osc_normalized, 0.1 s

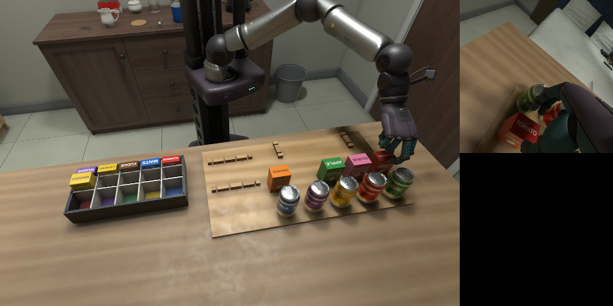R 706 182 107, 0 1 -100, 94 -33 0, 48, tips 15 15 124, 24 78 125, 7 78 125, -10 40 66, -21 39 59. Base. Camera 905 -419 623, -59 31 -74, 49 87 -3

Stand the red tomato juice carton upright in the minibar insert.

[-0.003, 0.000, -0.024, 0.000, 0.000, 0.000, 0.17, -0.004, 0.011, 0.000, 0.000, -0.015, 0.000, 0.000, 0.000, 0.000, 0.000, 0.000, 0.000, 0.000, 0.000, 0.000, 0.000, 0.000, 0.000]
